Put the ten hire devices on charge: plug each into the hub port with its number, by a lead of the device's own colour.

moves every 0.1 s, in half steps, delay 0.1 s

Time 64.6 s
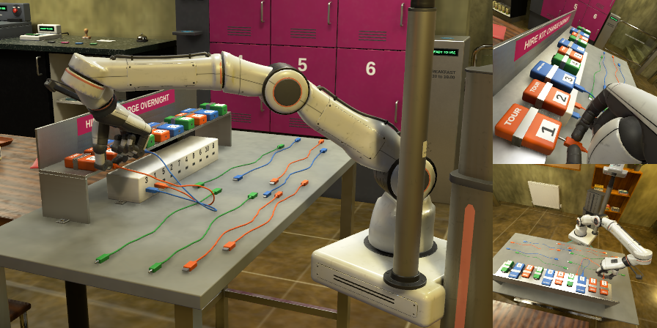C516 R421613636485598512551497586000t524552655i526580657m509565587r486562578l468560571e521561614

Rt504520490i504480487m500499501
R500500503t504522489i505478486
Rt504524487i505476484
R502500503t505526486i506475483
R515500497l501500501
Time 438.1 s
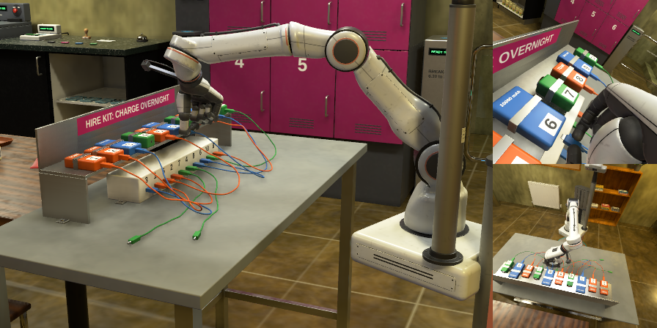C516 R460613722489599505535499594000t524552654i526580656m510564589r486561579l469560572e562545666

hold
hold
hold
R501498502
R500496503
R497496502
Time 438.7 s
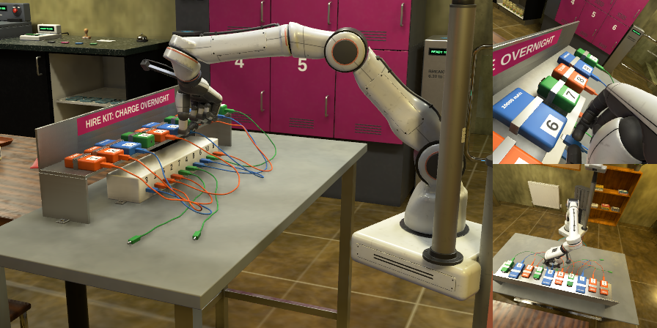C516 R459613723488599506535499594000t524552654i526580656m510564589r486561579l469560572e562546666

R497498502500502503500
R497498502501506504500
R498498501502508503500
R498498501501504502500
hold
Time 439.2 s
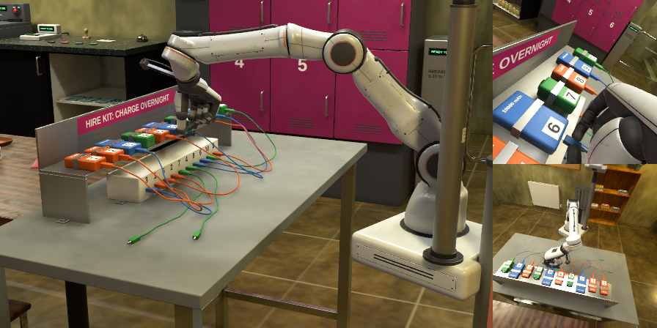C516 R458613723487599507539499592000t524552654i526580656m510564589r486561579l469560572e560547666

hold
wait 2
R497498502501502502500
R495498503502504503500
R494498502501504504500
R494498502500504503500
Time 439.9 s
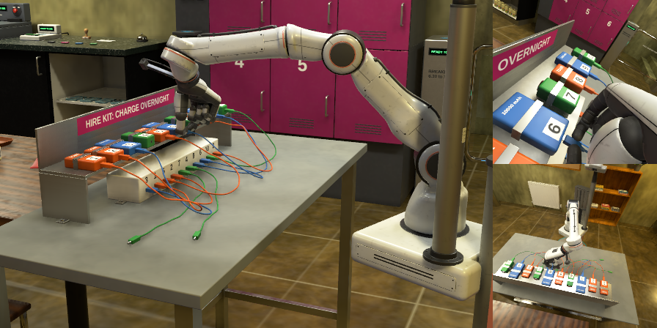C516 R458613723485599507541499591000t524552654i526581656m510564589r486561579l469560572e560547666

hold
hold
hold
hold
R497498502501504502500
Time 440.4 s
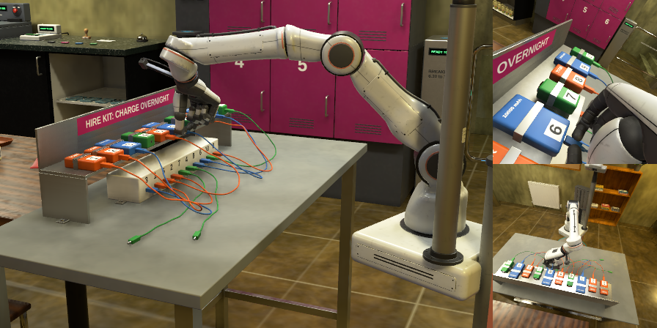C516 R457613723484598508542500591000t524552654i526581656m510564589r486561579l469560572e559548666

R494498502502506503500
R492500503503508505500
R492500503502508506500
R492498503
Rt508524487
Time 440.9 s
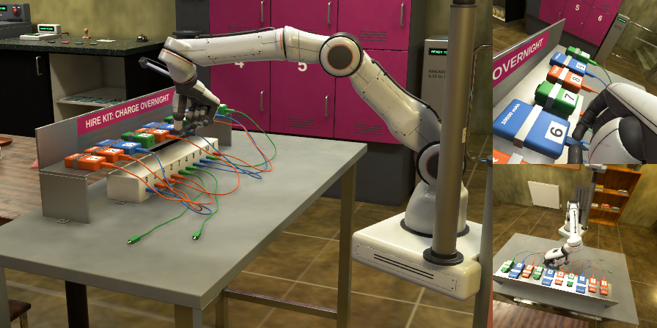C516 R456613724481598510548500588000t523553653i526581656m510564589r486561579l469560572e558549666

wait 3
R498498501t504512495i502488494
R503498500t500499500i500499500
Ri500501500
Rt500498500i500501500
Rt500498500i500501500
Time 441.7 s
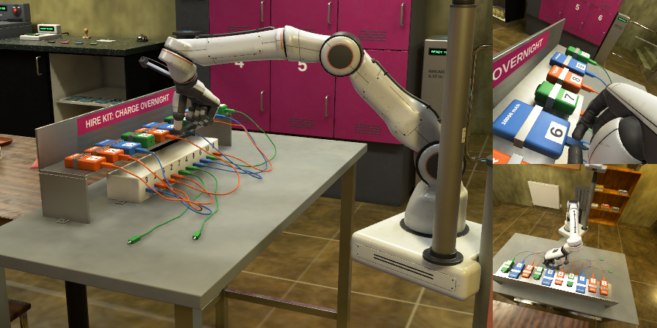C516 R456613724481598510548500588000t522552654i526582657m510564589r486561579l469560572e559548666

Ri500502500
Rt501498500
R504496499i500502499
R508482497t500498500i499502500m500499502r500499501l500499501
R516464491499498498500t501498501m500499508r500498506l501498505
R526452467499492496500t501498501i500502500r500498505l501498504
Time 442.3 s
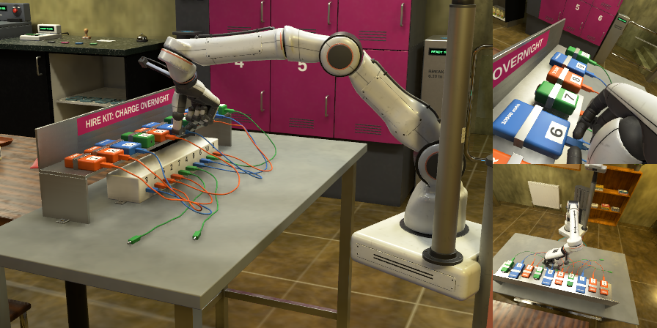C516 R456613724481598510548500588004t523549653i526585656m510564589r486561579l469560572e559548666

R532452441498482494500i500501500m499500509r500498509l501498508
R519464408499468496500m499500508r500500506l500499505
R500480385499456498500m500500503r500500505l500500504
R487492374499452498500t501499500m500500503r500500503l501500502
R486494376499450498500m500500503r500500503l501500502
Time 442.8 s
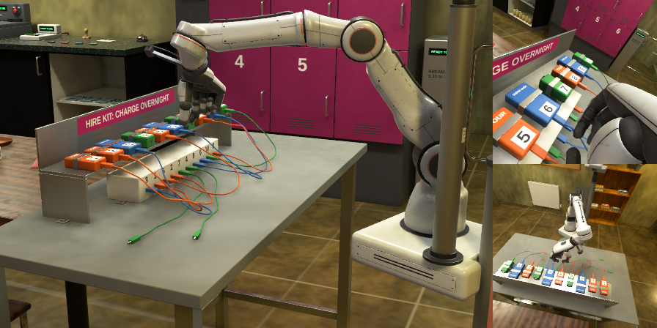C516 R460603704483598505526499596007t524547654i525587657m509562602r486558590l469557581e571538659

R484494374499448498500r500500502l501500502
R482494373498448501500m500500503r500499502l500499502
R480496375498448501500
R480498375498448501500
R480500375498448501500l501500501
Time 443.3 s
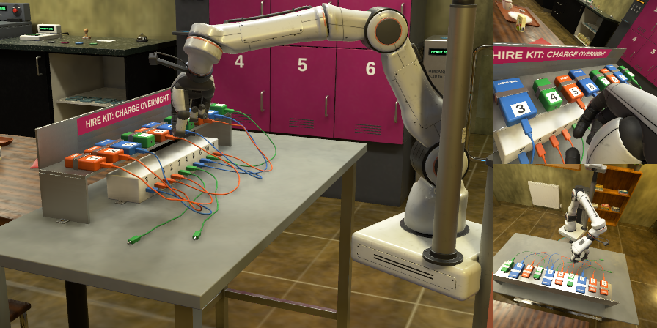C516 R455602670484599498479499598007t525546654i525587657m509562605r486557593l469556584e581532650

R478504376496448501500
R477510377496448501500
R477518377497448502500
R478532379497450502500
R478544386497452502500
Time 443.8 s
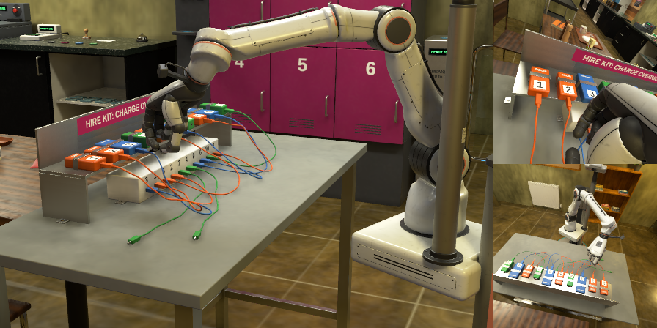C516 R450604639487599491439500579007t525546654i525587657m509562606r486557594l470556585e583532645

R479562397497458502500
R483578409497464502500
R487590433497472502500
R491588460497482502500
R496574481496490501500
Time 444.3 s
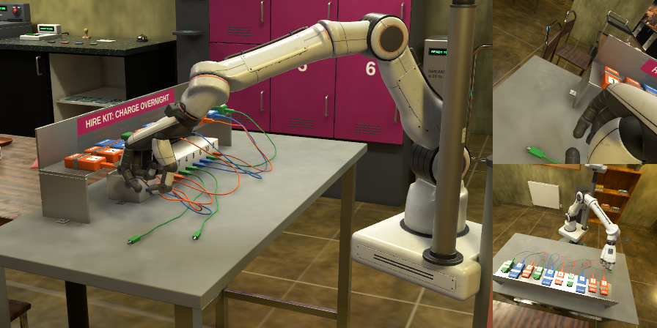C516 R444623609493599486412500548007t525546654i525587657m509562606r486557594l470556585e576536639

R500552493
R501528502
hold
hold
hold
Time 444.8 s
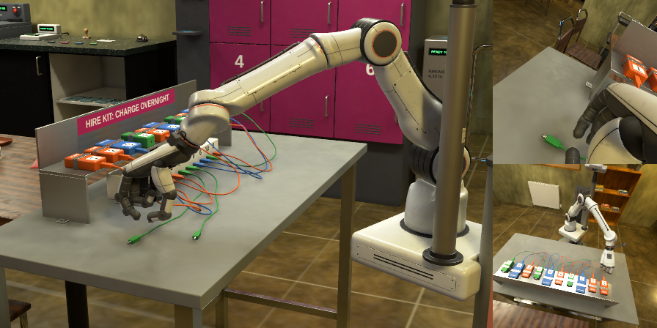C516 R444635606493599484410501544007t525546654i525587657m509562606r486557594l470556585e573538638

hold
hold
R500498503
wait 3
R497502495
R492506486
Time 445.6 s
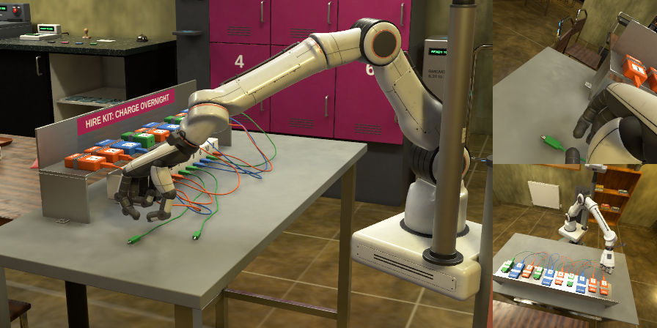C516 R443635606493598484410501544007t525546654i525587657m509562606r486557594l470556585e573538638

R487514475
R485518472
R489530481
R494534492
R500532497
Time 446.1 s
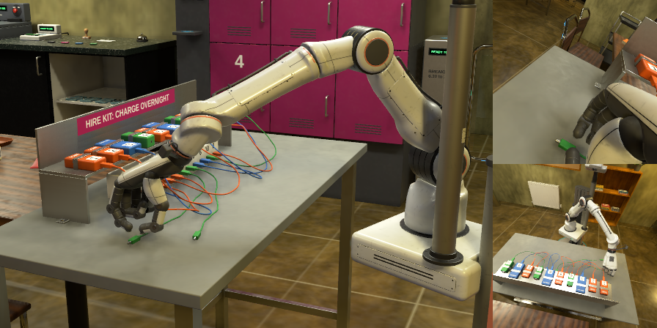C516 R440641601493599484410501544007t525546654i525587657m509562606r486557594l470556585e568542635

R502520499
R503510500
hold
hold
R501500502t499505500i500495500
hold
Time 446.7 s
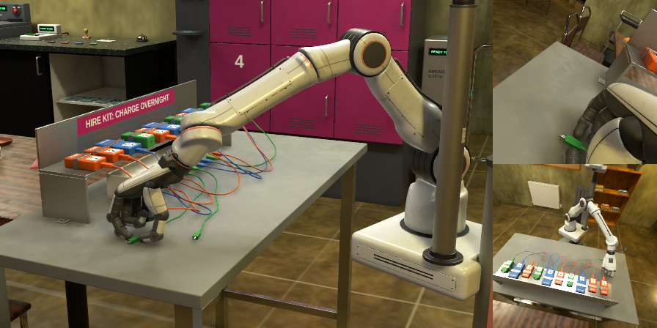C516 R440645600493598484410501544007t525546654i525587656m509562606r486557594l470556585e567544634

hold
Rt500502500i500495500
Rt501501499i501496499m500500499
Rt502512494i503487493m500500496r500501497l500500497
Rt503522489i504479487m500499495r500500496l501500496
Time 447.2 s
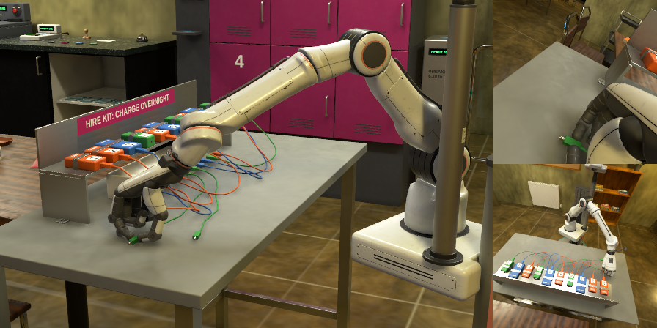C516 R440645600493598484410501544000t524551654i526581656m509562605r486557594l470556585e567544634

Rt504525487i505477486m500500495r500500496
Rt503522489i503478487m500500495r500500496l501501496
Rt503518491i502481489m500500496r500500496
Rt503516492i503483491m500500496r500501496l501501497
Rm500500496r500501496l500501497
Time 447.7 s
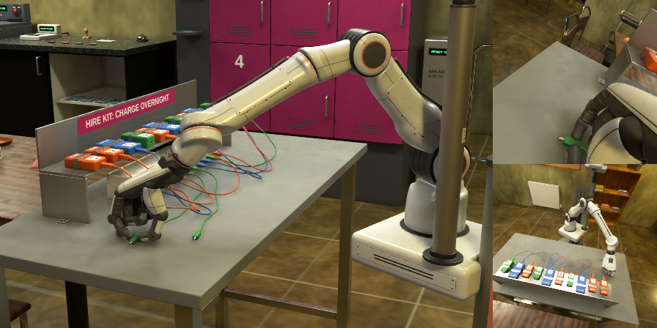C516 R440645600493598484410501544000t524552654i528580656m509562597r486557587l470557578e567544634

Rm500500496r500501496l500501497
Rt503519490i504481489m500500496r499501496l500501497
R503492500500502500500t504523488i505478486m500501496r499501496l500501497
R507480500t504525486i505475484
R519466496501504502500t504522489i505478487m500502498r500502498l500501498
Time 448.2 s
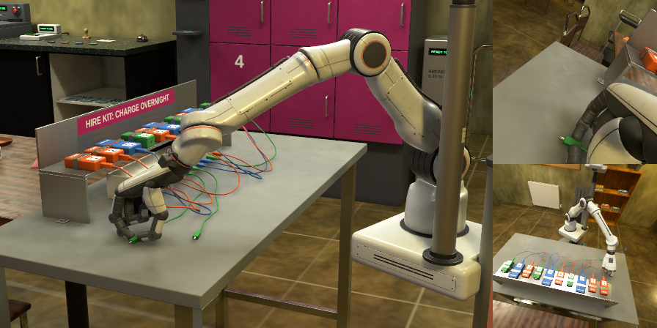C516 R440645600493598484411501545000t524552654i526581657m509562590r486559581l469559574e567544634

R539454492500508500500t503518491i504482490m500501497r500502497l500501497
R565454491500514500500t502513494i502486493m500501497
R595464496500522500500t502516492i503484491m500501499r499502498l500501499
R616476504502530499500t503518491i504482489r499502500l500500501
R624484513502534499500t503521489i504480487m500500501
